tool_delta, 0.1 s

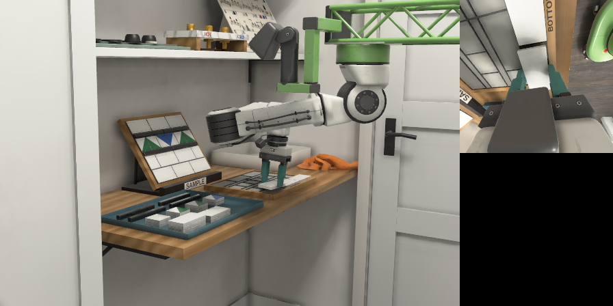R 143 390 1838, -10 100 0, 85 8 -52, 48. Base. Camera 438, 0 16 99, 100 -1 0

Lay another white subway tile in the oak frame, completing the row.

R501501507500500500490 B500500500
